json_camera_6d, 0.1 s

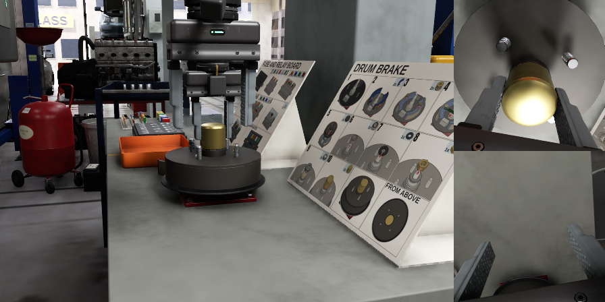R -18 -44 578, -1 98 21, -96 5 -26, 80. L -28 -36 881, 0 98 21, 97 -5 25, 50. Camera 274, 0 -98 -21
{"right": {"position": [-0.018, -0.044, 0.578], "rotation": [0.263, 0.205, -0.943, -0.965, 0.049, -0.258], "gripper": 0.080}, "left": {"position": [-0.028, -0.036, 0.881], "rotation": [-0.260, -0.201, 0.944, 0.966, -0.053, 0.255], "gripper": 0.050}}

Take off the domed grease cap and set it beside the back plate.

{"right": {"position": [-0.019, -0.044, 0.578], "rotation": [0.263, 0.205, -0.943, -0.965, 0.050, -0.258], "gripper": 0.080}, "left": {"position": [-0.028, -0.064, 0.875], "rotation": [-0.260, -0.201, 0.944, 0.966, -0.054, 0.255], "gripper": 0.040}}
